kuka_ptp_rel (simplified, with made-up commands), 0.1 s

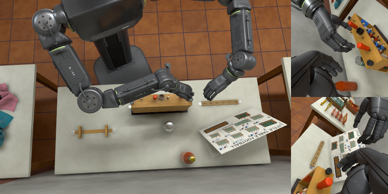R joints 69 0 -88 90 46 -61 39, 440 199 949, 1 1 -100, 57 82 1, 57, tips 13 5 104, 18 74 106, 4 76 106, -11 72 103, -24 74 92. L joints 61 73 -67 97 114 -58 -85, 504 318 995, 34 0 -94, 1 100 0, 50, tips 13 -8 105, 18 -70 105, 3 -71 105, -11 -71 102, -23 -73 92. Torso joints 778. Base. Camera 597 -49 1946, -20 8 -98, 39 92 0

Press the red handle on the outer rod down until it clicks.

R: PTP_REL {A1 0.62, A2 2.72, A3 0.25, A4 4.78, A5 0.17, A6 -1.60, A7 1.51}
R: GRIP(80.5)
R: SET_middle({middle_x 0.2, middle_y -1.0, middle_z -0.9})
R: SET_little({little_x -0.9, little_y 1.8, little_z -0.8})
L: PTP_REL {A1 0.03, A2 0.03, A3 0.03, A4 -0.01, A5 0.05, A6 -0.06, A7 -0.02}
